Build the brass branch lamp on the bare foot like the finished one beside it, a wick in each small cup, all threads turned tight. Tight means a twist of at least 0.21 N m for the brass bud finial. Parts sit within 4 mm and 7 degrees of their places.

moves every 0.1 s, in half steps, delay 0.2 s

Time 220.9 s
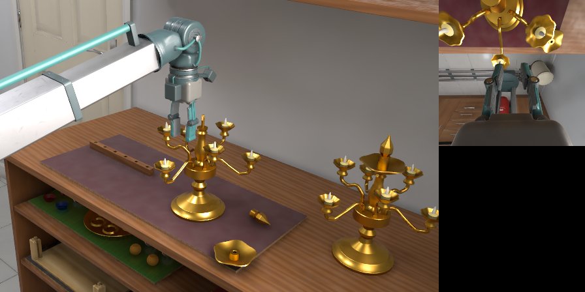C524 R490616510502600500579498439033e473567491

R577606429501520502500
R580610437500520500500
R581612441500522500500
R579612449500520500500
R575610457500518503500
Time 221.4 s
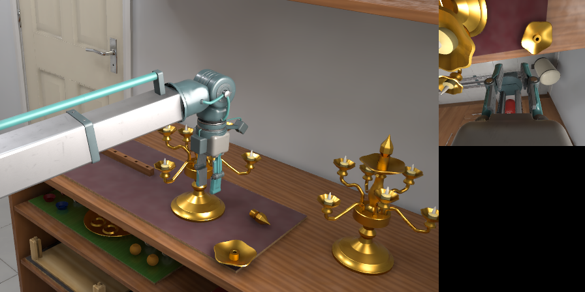C524 R507640494501600500568500427033e489588477

R560596468500512500500
R542574480500508500500
R520542491
R508518497
hold
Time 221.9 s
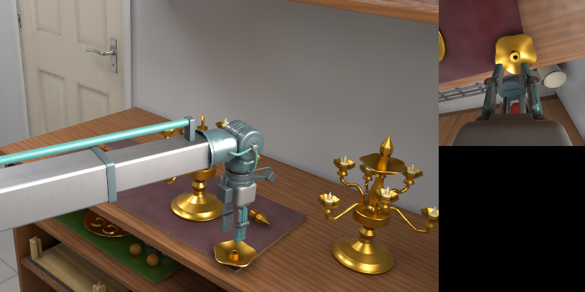C524 R521661486500600500560500420033e501606471

hold
hold
R500500500
R500514500
R499538498
R498552497
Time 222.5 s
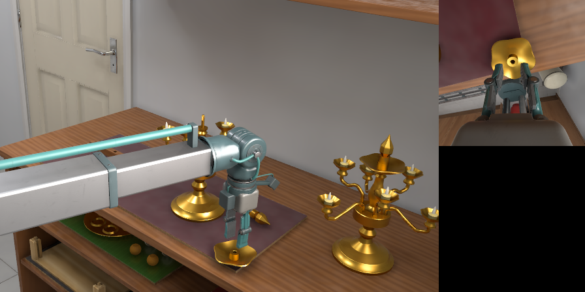C524 R521663485500600500560500420033e501607471

R499546498
R499528498
R500512500
hold
hold
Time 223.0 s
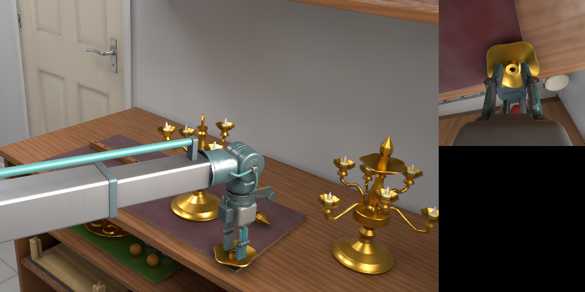C524 R521671485500600500560500420033e500614471

R500500500500500500467
hold
hold
hold
hold
hold
